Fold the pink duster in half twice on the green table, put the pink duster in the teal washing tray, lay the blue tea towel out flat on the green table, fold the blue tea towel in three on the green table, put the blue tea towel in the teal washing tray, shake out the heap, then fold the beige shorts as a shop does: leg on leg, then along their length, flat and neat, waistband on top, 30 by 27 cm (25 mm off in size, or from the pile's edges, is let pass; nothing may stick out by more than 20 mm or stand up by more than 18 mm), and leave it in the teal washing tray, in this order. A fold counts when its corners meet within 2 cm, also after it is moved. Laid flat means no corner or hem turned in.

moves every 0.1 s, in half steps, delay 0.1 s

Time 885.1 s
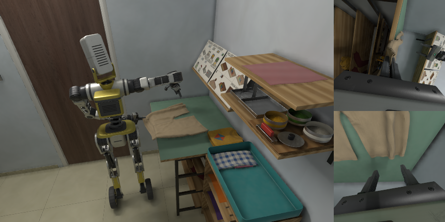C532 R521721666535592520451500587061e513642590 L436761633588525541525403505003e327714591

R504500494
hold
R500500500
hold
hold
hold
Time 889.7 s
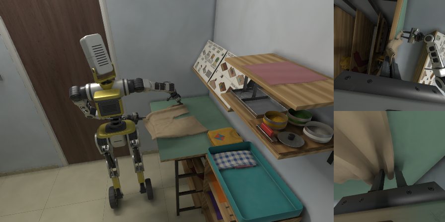C532 R527761689546587518464500593028e498676618 L437761633588525540525403505003e327714591

R499498503500500500490
hold
R500500500
R500500500500500500493
R499500503
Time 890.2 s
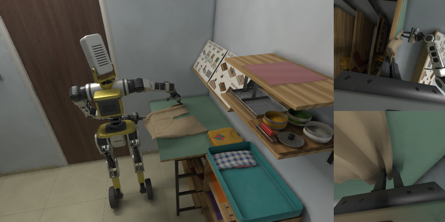C532 R527761690546587518464500593018e498676618 L437761633588525540525403505003e327714591

R499500503500500500495
R499500503500500500494
hold
hold
hold
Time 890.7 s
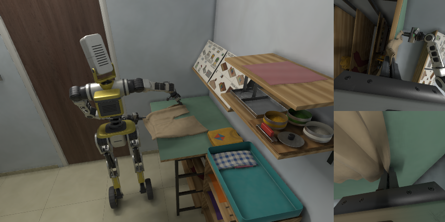C532 R526761690546587518464500593003e497677618 L437761633588525540525403505003e327714591

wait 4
Le500494511
Le502488519
R501498502 L501498502503500501500
R499488503 L500496500508502503500e499496507
R500476504 L499492498513504505500
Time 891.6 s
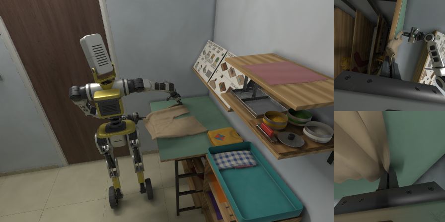C532 R526760691546587518464500593003e497677618 L437761633588525540525403503003e328713593

R500466504499500503500 L500488500519506509500
R498460505 L502486499522506510500
R501456502499500503500 L502486499524506511500
R501456502499500503500 L501486497527508512500
R502456499499500503500 L501486497529508511500
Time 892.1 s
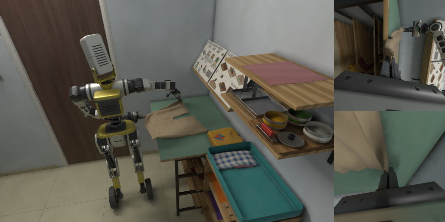C532 R526750691544588517464500593003e500672617 L437758633588525540534407483003e326714592

R501456497497500503500 L501486497529508511500
R504456494499500503500 L503486497527508512500e497508484
R507458491499500503500 L503486497527508512500e497500497
R507458486499500503500 L502486495528506514500e496492515
R508458483499500503500 L502486495530506513500e493486525
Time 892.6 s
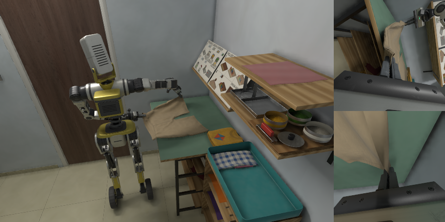C532 R527738690542589516464500593003e504666613 L437754632588524540541420457003e325715589

R510458483499500503500 L504488494530508513500
R510460483500500504500 L504488494527508512500
R509462481 L504488494527508512500
R511464480499500503500 L503488492527508512500
R511466480500500504500 L505488491528508514500
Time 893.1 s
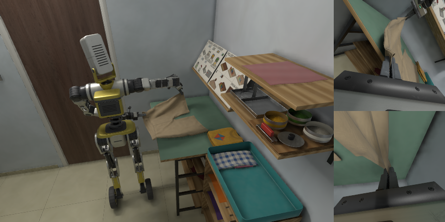C532 R530727685540590516463499593003e508659607 L438751630588524540546440435003e324711596

R510466478 L505488491528506514500
R511468476502500504500 L505488491527506512500
R511468476502500506500 L504488489527506512500
R511468476 L506488489527508512500
R510470474502500504500 L506490489527508512500
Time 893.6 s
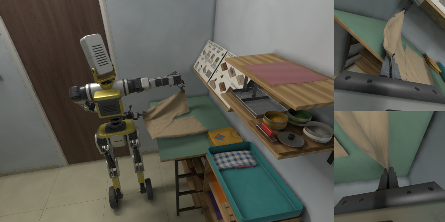C532 R533718678536592517464497593003e511651600 L440747628588524541547465419003e325706602

R510476474502500504500 L505490491524506511500
R510480478502500504500 L504492489519504509500
R508484483 L503494492514502507500
R506490489 L502496495511502504500
R502496495 L501496497505502502500e504492509
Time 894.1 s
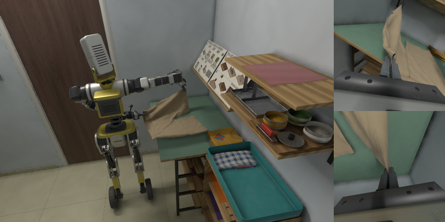C532 R535712673533592518463495593003e513644593 L441745625588524542546485412003e327703606

hold
hold
L500502500
hold
hold
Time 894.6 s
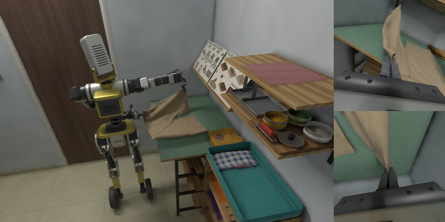C532 R535712672533592518464495593003e513644592 L441745625588524542546486412003e327702607

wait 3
B499500500
B492500497
B480500492
B465500487
R502496495501500502500 B453501483
B445501480
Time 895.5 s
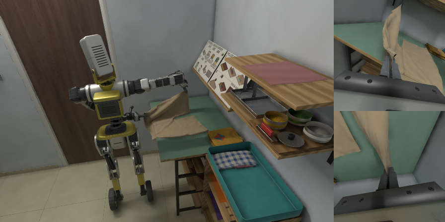C532 R539712661534592517466495594003e516644582 L444745616589524540544486411003e330702600

B441501479
R501500497 B441501479
B445501480
B453501482
R500500504 B465501487
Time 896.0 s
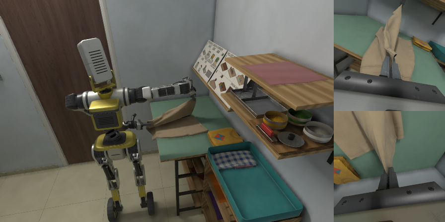C532 R554712618534593515473494596003e523643541 L455745581591524533537487408003e340702574

B479500492
R498500505 B492500497
hold
hold
hold
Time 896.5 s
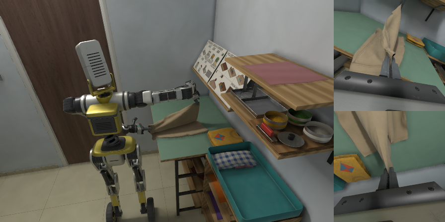C532 R557712603535593514476495597003e525644527 L458745569592524530534486407003e343702565

hold
hold
hold
hold
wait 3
R498494510500498500500 L499492507
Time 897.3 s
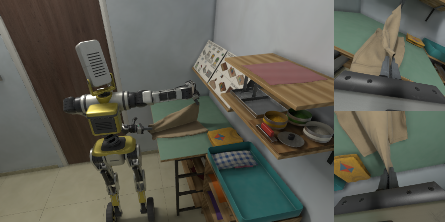C532 R557712603535593514476495597003e525644527 L458745569592524530534486407003e343702565

R494488522500496500500 L496484515501498502500
R493484534499492498500 L495476524503496501500
R489480540497490499500 L493474529
R489478546497490499500 L491470534503498501500
R487480549499490498500 L489470540503496501500
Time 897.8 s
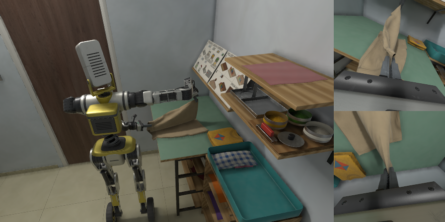C532 R555708611534593515470496595003e525648531 L456740574591524532536488408003e341699568

R486482552499492498500 L490470542503496501500
R486482552497494499500 L488472542
R487482551497496499500 L487472545500498500500
R487484549 L488474547497498499500
R485484550499500498500 L486476548
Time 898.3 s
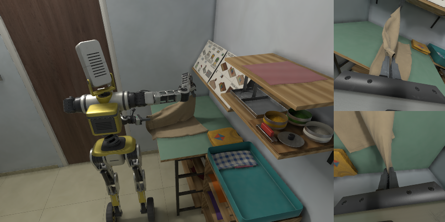C532 R552703625534593515464498593003e522656544 L453732586590524535539489408003e338691574

R484488553497500499500 L484480548497498499500
R484492553497500497500 L484486548497498497500
R483496551 L484494548494498496500
R483500551501500497500 L486500548492498497500
R483504551502500495500 L487502545489498496500
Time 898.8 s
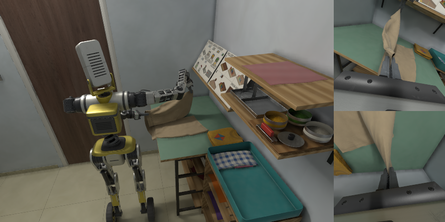C532 R547701639535593513464500593003e514661561 L449728600590524535540484410003e333688575

R483508547 L484506539489498496500
R485508541 L486508532492498497500
R489506531501500497500 L490506526494498496500
R492506521 L493506518495498498500
R496504511 L495504509
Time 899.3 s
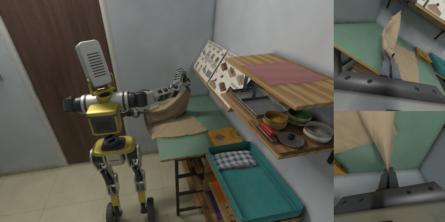C532 R543703650538591514464500593003e505661573 L446730609591524535541475412003e330693572

L499500503
R500500500
hold
hold
hold
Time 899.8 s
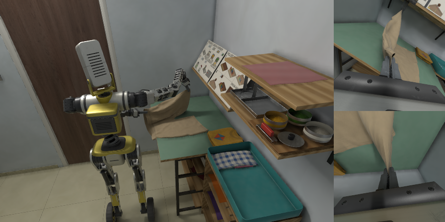C532 R543703651538591514464500593003e504661574 L446730610590524535541475412003e330693571

hold
hold
hold
hold
hold
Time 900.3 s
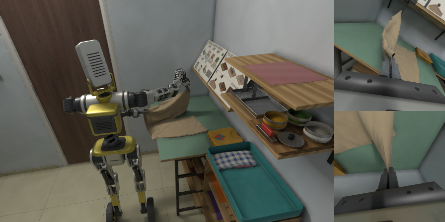C532 R543703651538591514464500593003e504661574 L446730610590524535541475412003e330693571

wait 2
R503504492 L502504495503500501500
R507510482 L505510487505502502500
R511516471 L508516479508502503500
R515520465 L508518477513502505500
R517522460503500501500 L510520472515504504500
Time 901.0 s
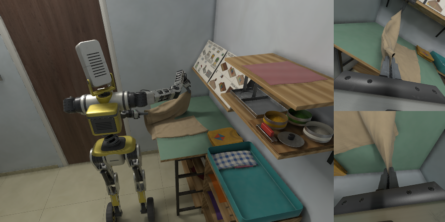C532 R545706647538591514464500593003e507663570 L447733606590524536540480411003e331695571

R517522458 L511518471516506506500e511504500
R516522456504500500500e536494443 L511518469517506508500e513494505
R516520456507500501500 L511516469519504509500
R518520455509500500500 L512516468521504508500
R516520456509500500500 L512514468521506508500
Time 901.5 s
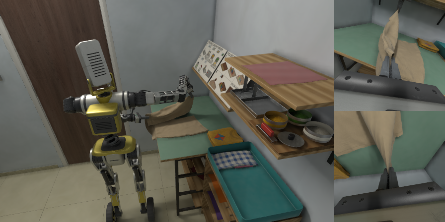C532 R549712635538591519464496593003e517663555 L450738598590524536537498407003e334695570

R516520456507500501500 L511516469521506508500
R517520458507500501500 L511514469521506508500
R517522458509500500500 L510516467521506508500
R517526458509500500500 L511514469524506509500
R515526459507500501500 L511514471524506509500
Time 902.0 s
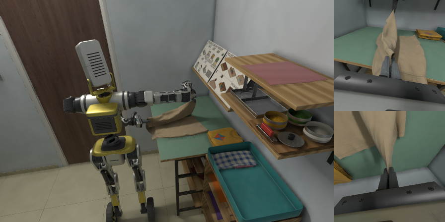C532 R554718623538589526464488593003e523656540 L453742590590524535531520407003e339696570

R515526459507500501500 L510516474524506509500
R515528459507500501500 L508516473522506510500
R514528461509500500500 L510514472521506508500
R513526466509500500500 L509514476521506508500
R511522471507500501500 L506512480518506507500
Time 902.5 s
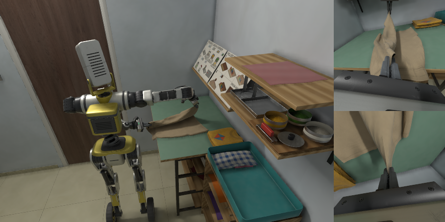C532 R558726612537587533464481591003e525647531 L456746582590524536523542412003e344697570

R509518476 L504508485513504505500
R504514485503500501500 L504506489508502503500
R503508492 L501504493505502502500
hold
hold
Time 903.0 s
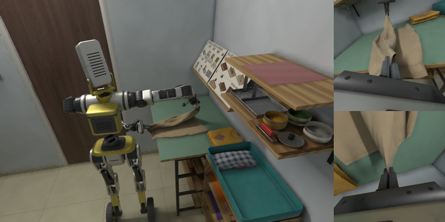C532 R559729608536586536464478591003e525643529 L457748579591524535519552416003e346697569

hold
hold
hold
hold
R498500501
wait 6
Re498490505
hold
Re497484512
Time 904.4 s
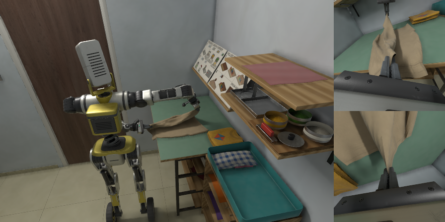C532 R559729608536586535464478591003e525643530 L457748579591524535519552416003e346697569

R501498502e496480515
Re496482515
Re496482515
Re495482518
Re493478518
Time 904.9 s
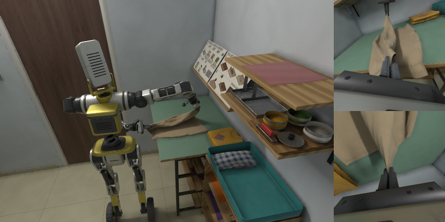C532 R559729608536586535464478591003e524638533 L457748579590524535519552416003e346697569

Re491476524
Re489474529
Re487474530
Re484472533
Re482474538
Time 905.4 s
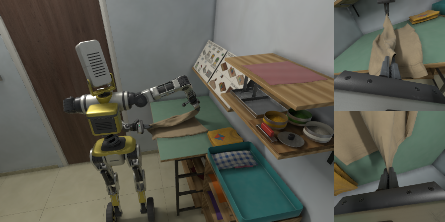C532 R559729608537586535464478591003e521632540 L457748579591524535519552416003e346697569

Re479474542
Re475476543
Re472478547
Re472484547
Re473486542
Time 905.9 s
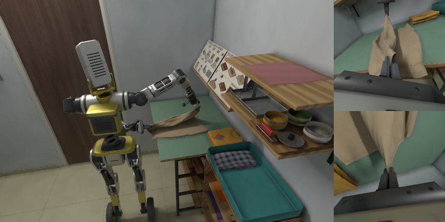C532 R559729608536586535464478591003e515625552 L457748579591524535519552416003e346697569

Re479492531
hold
hold
Re493498509
L498500501
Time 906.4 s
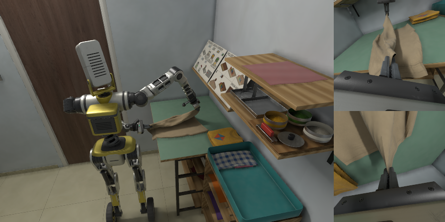C532 R559729608537586535464478591003e510623558 L457748579591524535519552416003e346697569

hold
hold
hold
R501506493502500499500e497500508 L501502497505500502500
R504514485504502500500e498508510 L504504494511502504500
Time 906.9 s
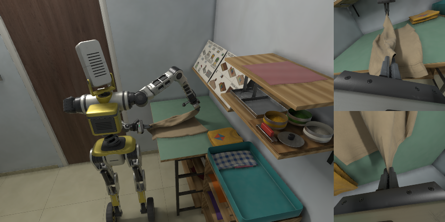C532 R559729608536586535464478591003e510623559 L457748579591524535519552416003e346697569

R510520478506502499500 L504506489514504507500
R510524474508500499500 L503508488518504507500e502512490
R511528471508500499500 L503510488521504508500e501516487
R512530468508502499500 L503510488522504510500e503514486
R514532468508502499500 L505510487524506509500e503514486
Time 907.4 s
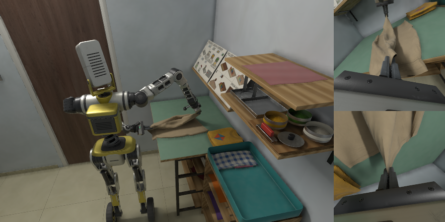C532 R562735602537584540465473590003e510627561 L458750577590524536513564424003e347699567

R514532468508502499500e519530483 L505510487523506508500e506512489
R512530468510502498500e526530469 L504510485524504509500e505514487
R511530469510502498500e529530461 L504510485524504509500e504516483
R512532468508500499500e529532457 L505510487524506509500e505512487
R512532468508500499500e529534452 L506510489524506509500e505512487
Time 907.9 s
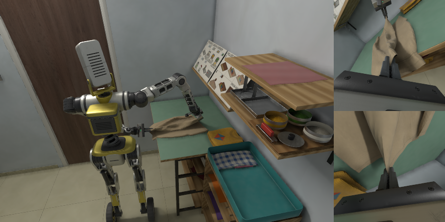C532 R565744593539579546466466588003e516634556 L459753573590524537503580440003e349703564

R512532468509502500500e527534447 L505512487522506510500e504514483
R512530468509502500500e523536447 L503512488522504510500e506510489
R510528472506502499500e518534451 L503510488522504510500e508506494
R509526474504502498500 L504510489519504509500e504508489
R507520482504500498500 L502506495516504506500e501510487
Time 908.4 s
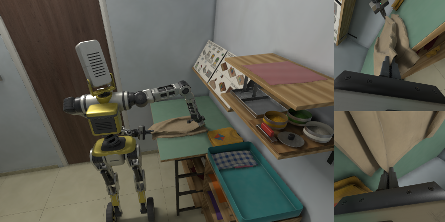C532 R568752584540576551467460585003e523644542 L461756570589524538493591459003e350706560

R507514486504500498500 L500504496511502504500
R503506492
L501502497
R500500500
L500500500
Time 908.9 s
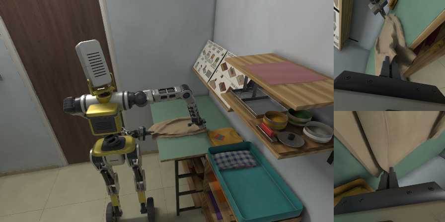C532 R570756581541574553467458584003e524648538 L461757568589524539489594467003e351707558

hold
R501500497 L500500500503502501500
R502502495497500499500 L501502497505502502500
R504506489495500498500 L503504497510502502500
R507508486493500499500 L502506495513502505500
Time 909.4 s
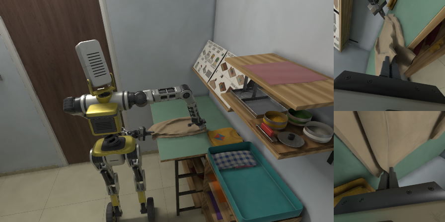C532 R570756581541575552466459585003e524648538 L461757568589524538488594469003e351707559

R508512483489500496500 L502508495514504507500
R509514485487500495500 L503510492517506508500
R505514487488500497500 L501510493517504508500
R503508492492500497500 L502508495511502506500
R502504495495500498500 L501504497506502504500
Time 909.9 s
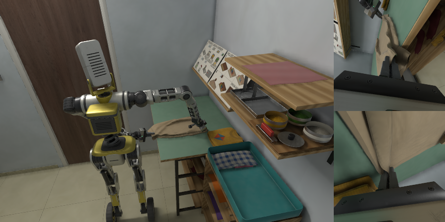C532 R572759577544578545465469588003e524650537 L462759566589524539481597484003e353707558

hold
R499502498 L500500500
hold
hold
R502502499500500500514
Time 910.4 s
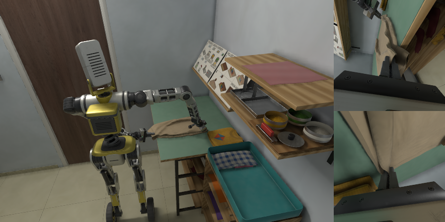C532 R572759577544578544465470589004e524650537 L462760566589525538479597485003e353707558

hold
hold
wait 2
R499496498496500500500
R499490498491500500500
R498478501488500498500
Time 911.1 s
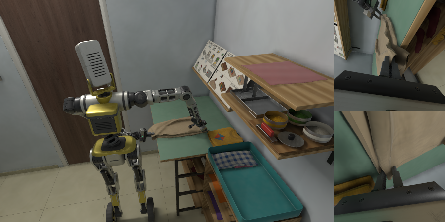C532 R572759576544579543465471589017e524649537 L462760566589525538479597485003e353707558

R496468502487498499500
R496462502485498500500
R494464502483500501500
R490470511481500502500
R485478522479498502500
